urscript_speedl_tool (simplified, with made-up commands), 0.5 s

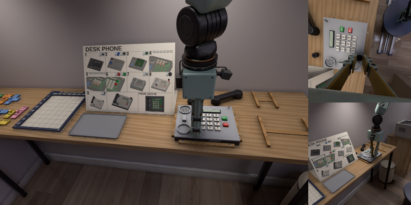R 96 455 433, 0 100 0, -19 0 -98, 24. Camera 520, -6 61 79, 99 11 0

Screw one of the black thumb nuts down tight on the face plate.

speedl(in_tool([0.000, -0.001, 0.000, 0.01, 0.00, 1.14]), a=5)
rq_move(236)
